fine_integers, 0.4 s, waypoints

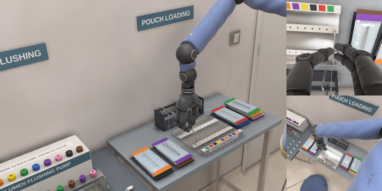R 627 -106 100, 0 1 -100, 31 95 1, 1, tips 0 -13 176, 15 10 178, -15 11 178. Base. Camera 21 936 859, 57 -69 -44, -79 -61 -6
62702,-10596,10005,-4878,-31015,-181,132,0,-1339,17608,1517,1014,17804,-1517,1072,17771,0,0,0

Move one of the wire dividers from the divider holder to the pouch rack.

62668,-10597,10057,-4880,-31014,-172,614,0,-1481,17598,1517,1289,17813,-1517,1381,17774,-8,0,0
